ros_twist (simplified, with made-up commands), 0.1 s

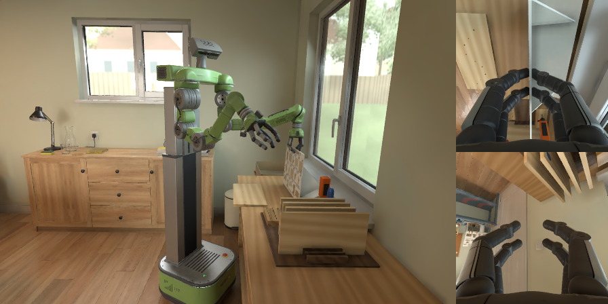R 627 -354 1186, 75 -16 -64, 21 98 0, 36, tips 18 -26 147, 18 26 147, -18 26 147, -18 -26 146. L 540 332 1028, 0 0 -100, 87 49 0, 0, tips 18 3 145, 18 -10 147, -18 -9 146, -18 4 145. Base. Camera 992 -1337 1362, -49 85 -20, 87 50 1

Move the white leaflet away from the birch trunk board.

right_twist: {linear: {x: 0.000, y: 0.000, z: 0.000}, angular: {x: 0.00, y: 0.00, z: 0.00}}
right_gripper: {position: 0.036}
right_thumb: {thumb_x: 0.000, thumb_y: 0.000, thumb_z: 0.000}
right_index: {index_x: 0.000, index_y: 0.000, index_z: 0.000}
right_middle: {middle_x: 0.000, middle_y: 0.000, middle_z: 0.000}
right_ring: {ring_x: 0.000, ring_y: 0.000, ring_z: 0.000}
left_twist: {linear: {x: 0.076, y: 0.051, z: -0.032}, angular: {x: 0.00, y: 0.00, z: 0.03}}
left_gripper: {position: 0.000}
left_thumb: {thumb_x: 0.000, thumb_y: 0.000, thumb_z: 0.000}
left_index: {index_x: 0.000, index_y: 0.000, index_z: 0.000}
left_middle: {middle_x: 0.000, middle_y: 0.000, middle_z: 0.000}
left_ring: {ring_x: 0.000, ring_y: 0.000, ring_z: 0.000}
cmd_vel: {linear: {x: 0.000, y: 0.000}, angular: {z: 0.00}}
